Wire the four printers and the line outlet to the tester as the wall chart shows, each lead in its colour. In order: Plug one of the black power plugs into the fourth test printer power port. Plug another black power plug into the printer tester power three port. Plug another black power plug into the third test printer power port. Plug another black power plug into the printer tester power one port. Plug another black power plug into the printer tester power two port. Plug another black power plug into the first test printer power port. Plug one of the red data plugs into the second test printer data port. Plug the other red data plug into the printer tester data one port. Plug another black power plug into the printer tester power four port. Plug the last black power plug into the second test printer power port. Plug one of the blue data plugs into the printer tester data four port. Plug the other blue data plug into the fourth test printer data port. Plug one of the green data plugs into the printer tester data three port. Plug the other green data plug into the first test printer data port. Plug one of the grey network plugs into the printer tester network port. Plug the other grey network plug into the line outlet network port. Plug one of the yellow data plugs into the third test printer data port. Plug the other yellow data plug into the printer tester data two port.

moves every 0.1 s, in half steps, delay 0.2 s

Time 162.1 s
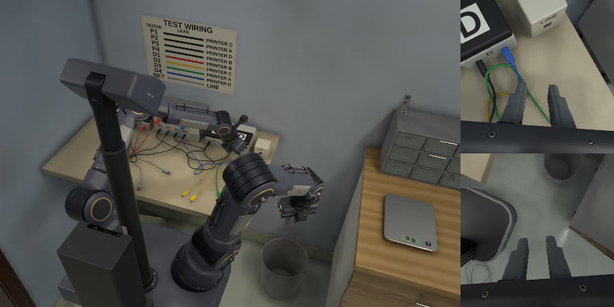C541 R558747450495598520598500520021e515642394 L520762548534590527562500422026e429681512

L493498457499574502500
L495498457498574499500
L493498457498578499500
L491498458500576500500
L491498458500576500500
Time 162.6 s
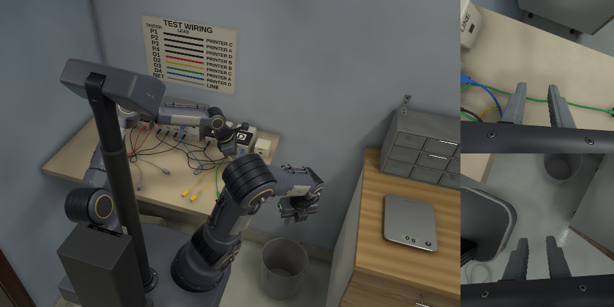C541 R558746450496598520598500520021e515643394 L519761534543590495489500401026e419691520

L491498458500574500500e523542508
L491498458500574500500e530538504
L489498458502574501500e538528498
L489498456502576501500e544520491
L487498455500576500500e547518488
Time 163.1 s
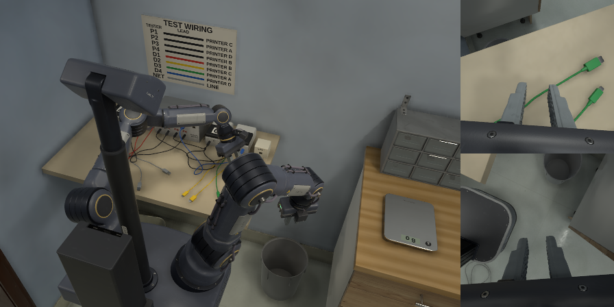C541 R558746450496598520598500520021e515643394 L517760523529590468427500432026e423702523

L487496455500576500500e550514485
L487498457500570500500e546510483
L487498457500566500500e542506482
L486498459500558500500e533504484
L490496462500548500500
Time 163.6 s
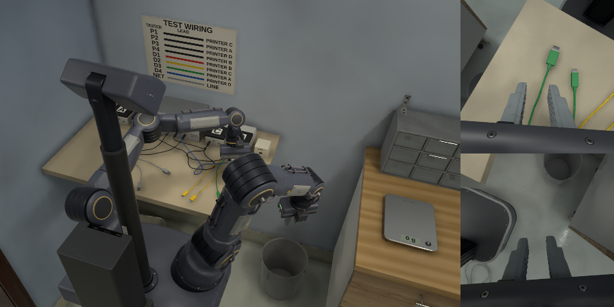C541 R558746450496598520598500520021e515643394 L514760512502590457400500495026e435706520

L491498466502536501500
L492498469502524501500
L492498477500514500500
hold
hold
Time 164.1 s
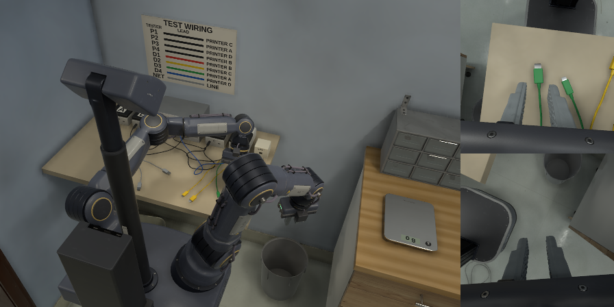C541 R558747450495598520598500520021e515643394 L512760503487591460405500530026e441706516

hold
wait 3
L500498500
hold
hold
hold
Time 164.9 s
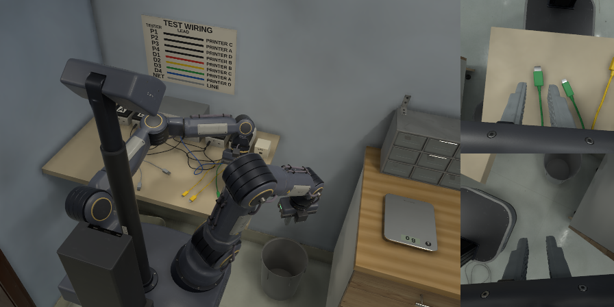C541 R558747450495598520598500520021e515643394 L512760502487591460405500531026e442706516

L492522490501492498500
L489548480501482498500
L487560480500478500500
L490560485500480500500e477532516
L494550492500488500500
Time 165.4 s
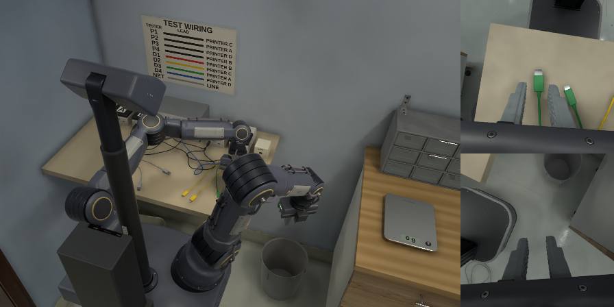C541 R558747450495598520598500520021e515643394 L511765500490591459403500525026e439707518

L497534497
L499516498
hold
L498504499500500500474
hold
hold
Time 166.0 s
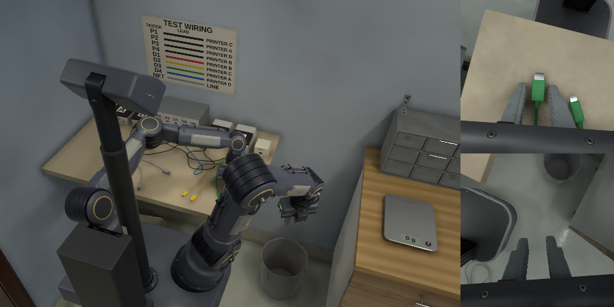C541 R558747450496598520598500520021e515643394 L510776498493591458401500516026e436713520

hold
hold
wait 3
L496486499
L496466501500496500500
L492438508500482500500
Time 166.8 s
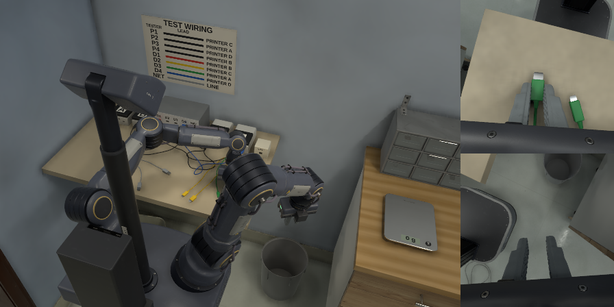C541 R558747450495598520598500520021e515643394 L510776498493591458401500516015e436713520

L483422516500466500500
L473412530501450498500
L466412542500436500500e414448512
L458428557498430499500
L451452567498426499500
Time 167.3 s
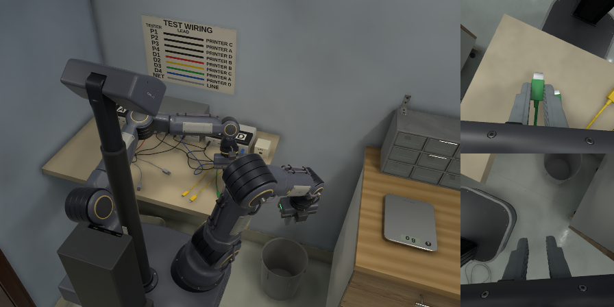C541 R558747450495598520598500520021e515643394 L507763501501591458400500498015e426702522

L445470574500422500500
L443486572500422500500
L446494570500422500500e413468485
L448498571500424500500
L448498571500424500500
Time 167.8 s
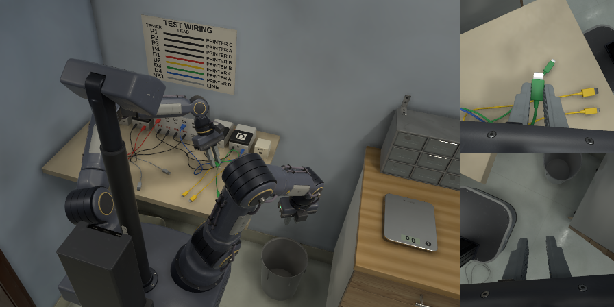C541 R558746450495598520598500520021e515643394 L494748520531591470430500429015e399690521

L446498570500422500500
L446498568500422500500
L444498570500422500500
L441500571500422500500e483458464
L441500571500422500500e494462469
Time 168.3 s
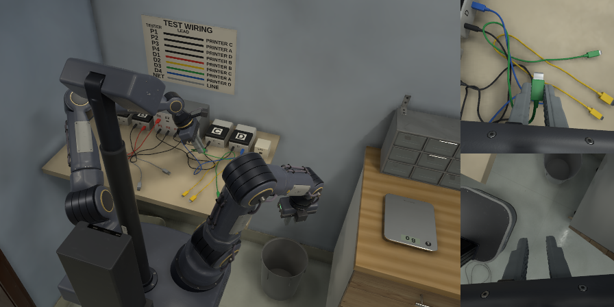C541 R557747450495598520598500520021e515642394 L481748538542590495488500401015e383679513

L438498574499424502500e505464472
L435496578501424502500e513468476
L430498582502424501500
L428500582500426500500
L431502577500438500500
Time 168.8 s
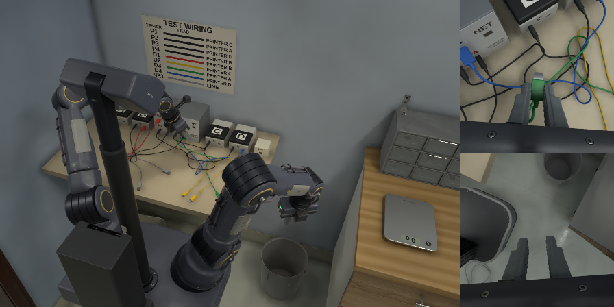C541 R557746450496598520598500520021e515643394 L465748558535591524557499418015e382668505

L437508570502448501500
L461522554502466501500
L482536536500480500500
L496534522
L503524513
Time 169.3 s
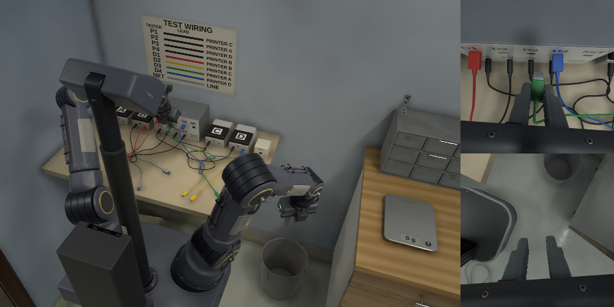C541 R557746450496598520598500520021e515643394 L447750579516591539593500463015e387668506

L503512505502500501500
L500502500
hold
hold
hold
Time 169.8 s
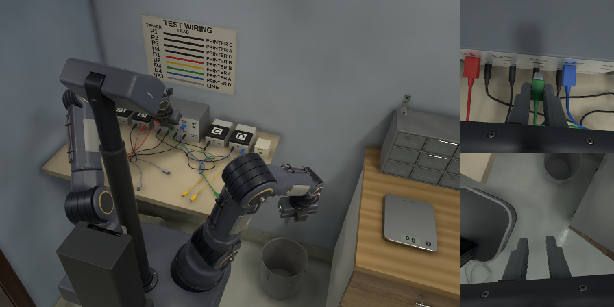C541 R557746450496598520598500520021e515643394 L447757584513591540595500469015e389671509

L500498508
L500498515
L502498515
L503498513
L503498511
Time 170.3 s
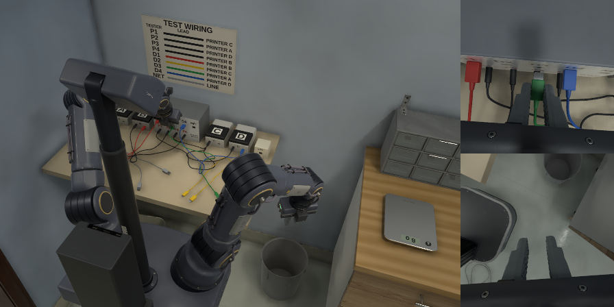C541 R557746450496598520598500520021e515643394 L447756585513591540595500469015e389672510

L505498514
L505498518
L505500520
L505500518
L503500513
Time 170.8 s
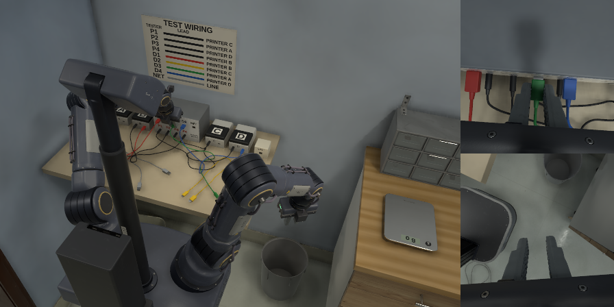C541 R557746450496598520598500520021e515643394 L448756588513591539595500469015e391675512

L501500511e495506503
L501500504
L499500502
L498498499
L500498500502500499500
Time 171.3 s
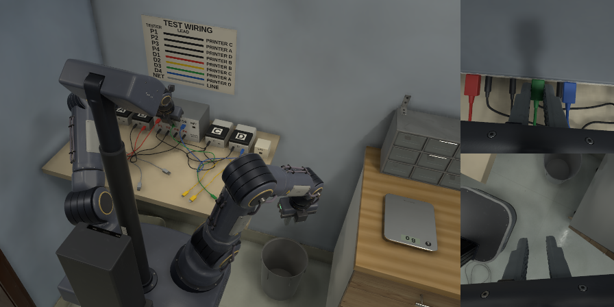C541 R557746450496598520598500520021e515643394 L448756589513591539595500469015e391675513

hold
hold
L500498500502500501512
hold
hold
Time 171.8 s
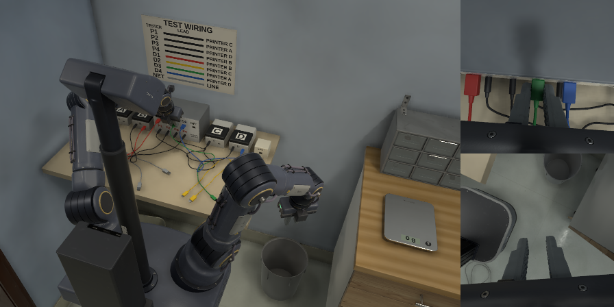C541 R557746450496598520598500520021e515643394 L448756589513591540595500469015e390675512

hold
hold
hold
L498490493
L495476486
L503464468500506500500
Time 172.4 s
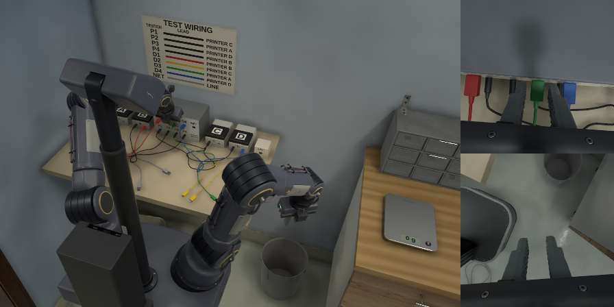C541 R557746450496598520598500520021e515643394 L448756589513590541595500469027e391675512

L515458444500516500500
L532466422500530500495
L547480405498546499500
L555490397498560499500
L559498398500570500500e468504495
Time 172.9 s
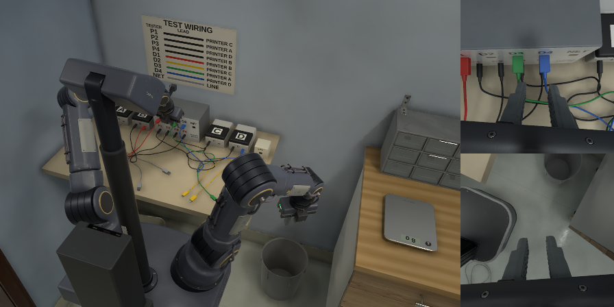C541 R557746450496598520598500520021e515642394 L453748575520590538589500454027e387667506

L559502398500576500500e469518506
L556502399498578499500e477526515
L556500401498578499500e485532523
L553500405498578499500
L550500406498578499500
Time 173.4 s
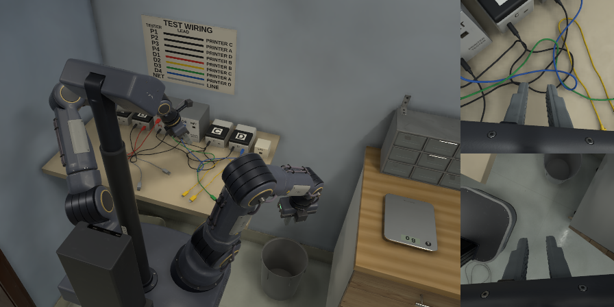C541 R557746450496598520598500520021e515643394 L469748548539591517540500408022e380668504

L551502404500578500500
L551508404500576500500
L552518400500576500500
L549530404498572499500e552556543
L542544416500562500500e555558540
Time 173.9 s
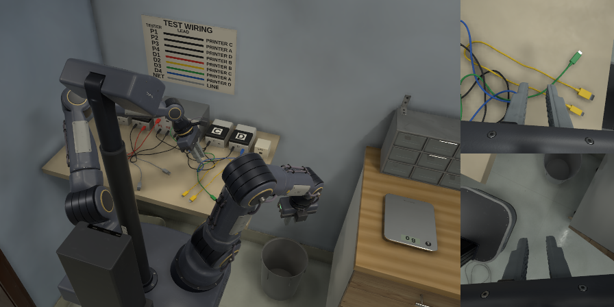C541 R557746450496598520598500520021e515643394 L481748525541591490477500403022e383678513

L530552436500548500500
L522552448500536500500
L515546467500524500500
L511538476500516500500
L506522485
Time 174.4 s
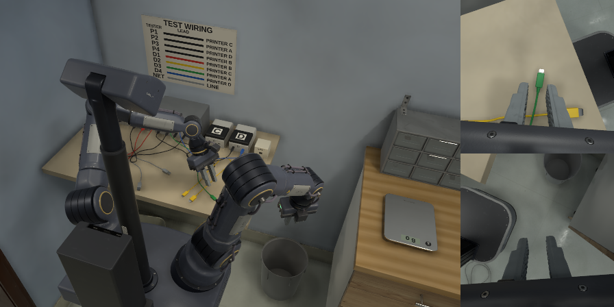C541 R558746450496598520598500520021e515643394 L492762504530591470429500430022e397691522

L502508492501502498500
hold
hold
L496516499500500500500
L496532499500502500500
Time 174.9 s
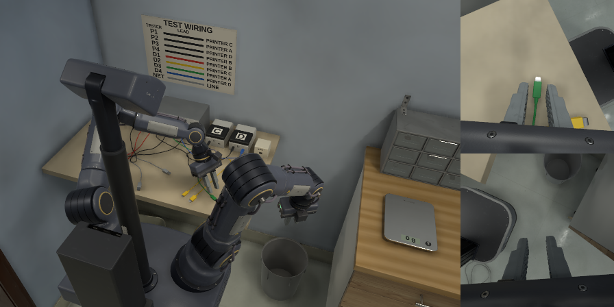C541 R558747450496598520598500520021e515643394 L494766502528591468425500434022e401694523

L498538499
L498536499
L498530499
L499520498
L499510498
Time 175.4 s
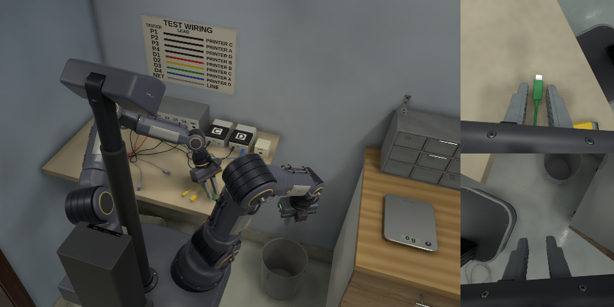C541 R558747450496598520598500520021e515643394 L493775502528591468425500434022e402698525

hold
L498502499500500500478
hold
hold
hold
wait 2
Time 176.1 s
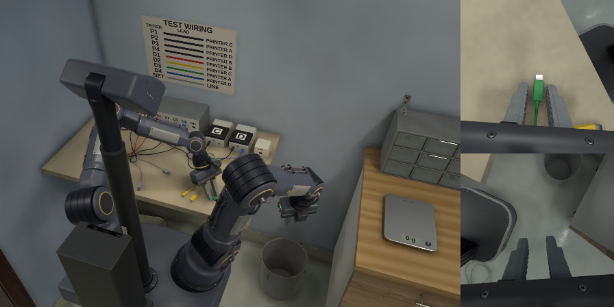C541 R558747450496598520598500520021e515643394 L493776502528590468425500434019e402700525

hold
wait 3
L501486498
L498466499
L491440504500492500500e478468490
L480424511500480500500e463456484
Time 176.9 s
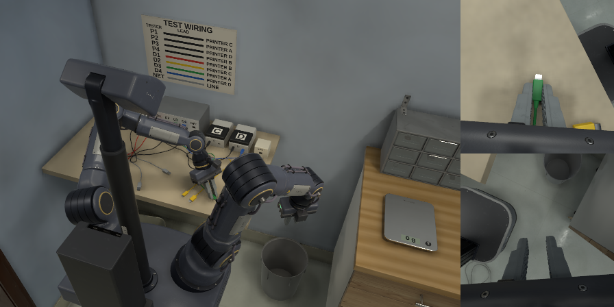C541 R558747450496598520598500520021e515643394 L493775502528590468425500434011e402699525

L467416522500470500500e447444475
L458416532500466500500e434442468
L447424542500460500500
L439434550500456500500
L433452556498452499500
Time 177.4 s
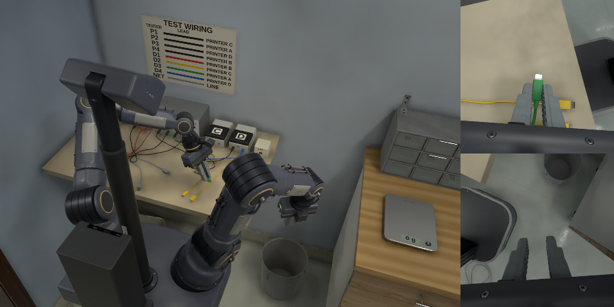C541 R558747450495598520598500520021e515642394 L486754508535591476443501418011e391686519

L426468565498448499500
L425484569499448502500
L424492573499446502500e451472453
L424496573500444500500e457474453
L422498572502442501500e468472452
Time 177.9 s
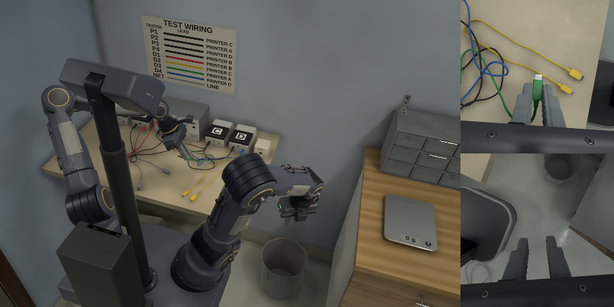C541 R557746450495598520598500520021e515643394 L467744525542591494487500401011e372673505

L422498572502442501500
L422496572500442500500
L422498572500442500500
L423498570502444501500
L421500570501446502500
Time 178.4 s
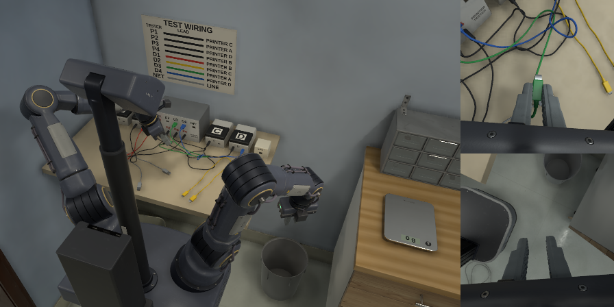C541 R557746450496598520598500520021e515643394 L446744546539590517541499409011e363666493

L420502567499448502500
L417504569500448500500
L416508566502452501500e497504503
L417510562502458501500
L422510558499462502500
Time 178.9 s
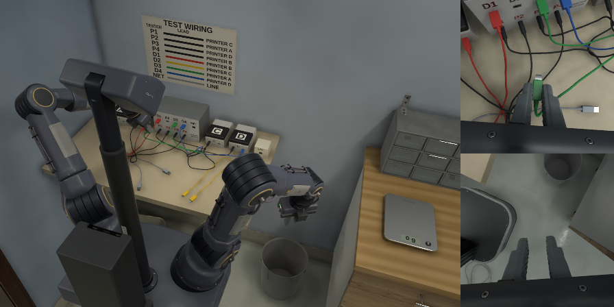C541 R557746450496598520598500520021e515643394 L424745565526591533580499440011e364662488

L430508551499470502500
L440506544502476501500
L454504533502482501500
L467502524500488500500
L482502514
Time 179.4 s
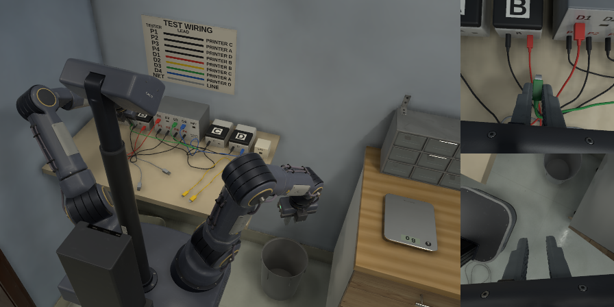C541 R557746451496598520598500520021e515643394 L407748579516591539593499464011e363665492

hold
L499498498501500502500
hold
hold
hold
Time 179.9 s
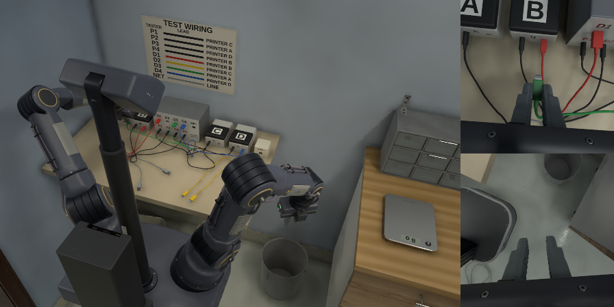C541 R557746450496598520598500520021e515643394 L402748582513591540595500469011e363667493

hold
L501498498
L502498499
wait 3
L485506508
L471514523
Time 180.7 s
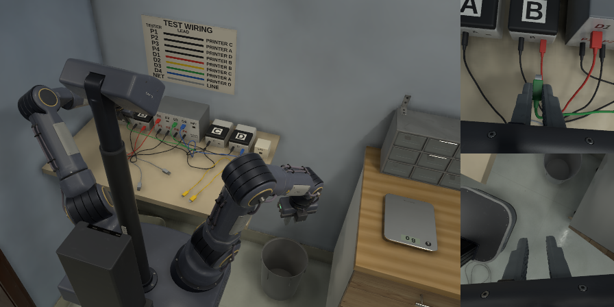C541 R557746450496598520598500520021e515643394 L402748583513591540595500469011e363666493

L455522535
L447526544e477544525
L442530546
L443532549
L454540548
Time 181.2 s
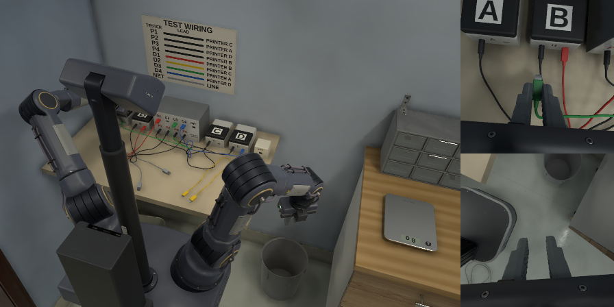C541 R557746450496598520598500520021e515643394 L392754591513591540595500469011e360673497

L465550544
L482554536
L495550528
L501538519
L503524511
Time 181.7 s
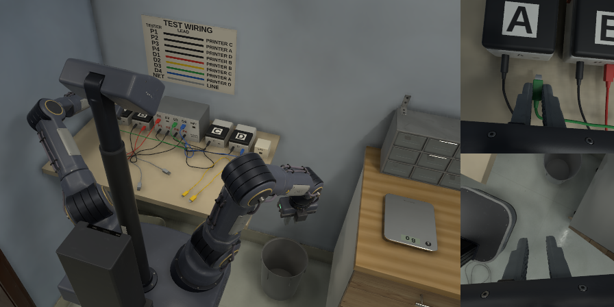C541 R557746451496598520598500520021e515643394 L383765602513591540595500469011e358687506

L503510503
hold
hold
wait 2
L498498508
L500498515
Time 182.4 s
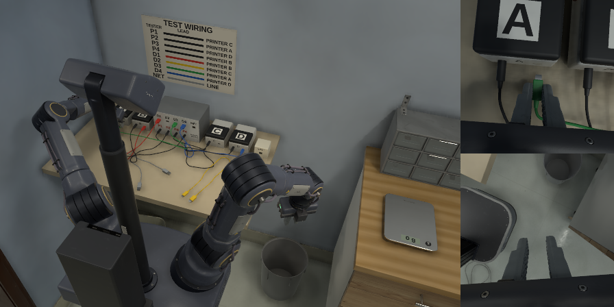C541 R557746450496598520598500520021e515643394 L384771605513591540595500469011e359692510

L502498515
L503496511
L504498509
L506498510
L505498512
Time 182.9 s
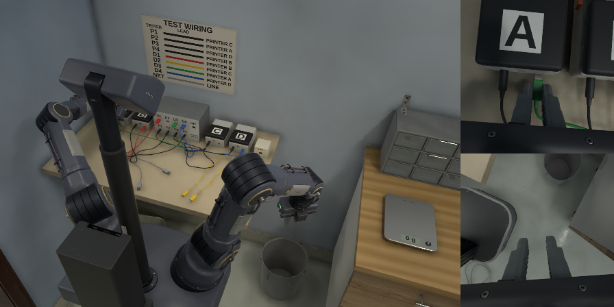C541 R557746450496598520598500520021e515643394 L384771609513591540595500469011e361694512

L506500516
L506500516
L504500516
L502500507
L499500502
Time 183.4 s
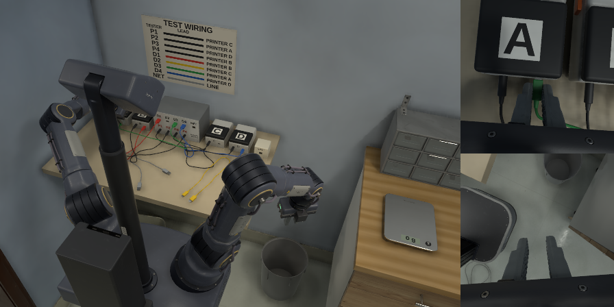C541 R557746450496598520598500520021e515643394 L385771610513591539595500469011e363696514

L501500498
L499500498502500499500
hold
L501498498
hold
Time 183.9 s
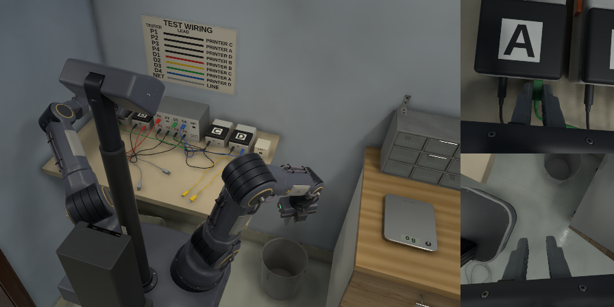C541 R557746450496598520598500520021e515643394 L385771610513591540595500469011e362695513

hold
L501498498500500500512
hold
hold
hold
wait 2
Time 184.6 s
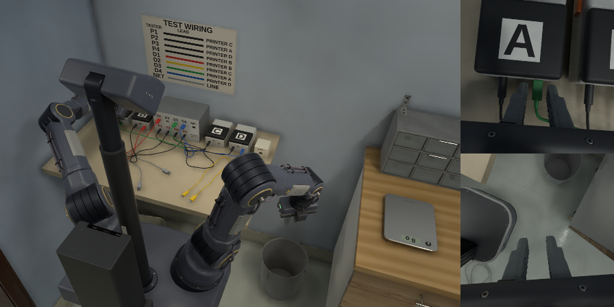C541 R557746450496598520598500520021e515643394 L385771610513591540595500469023e362695513

L498490493
L497474487
L500452477500506500500
L505434466500512500500e481462470
L519424453500524500500
L541422443500540500500
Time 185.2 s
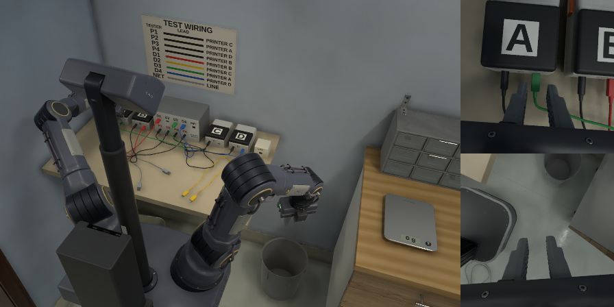C541 R557746450496598520598500520021e515643394 L384766608514591540595500468023e361691510

L560434431500552500500
L572460420500560500500
L580478410500568500500
L583492407498572499500e478502482
L583498407499576498500
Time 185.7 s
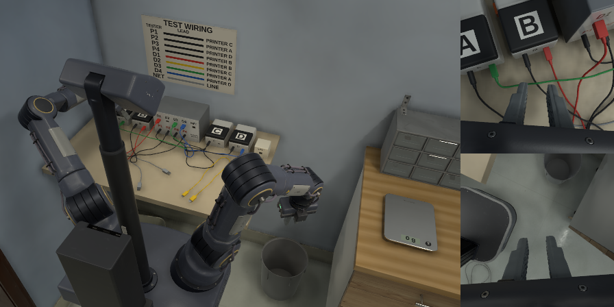C541 R557746450496598520598500520021e515643394 L398749589529591531571501430023e355680500

L582500406499578498500
L580498404498578499500
L580500404500576500500
L580506406500574500500
L575516408498570499500e512526530
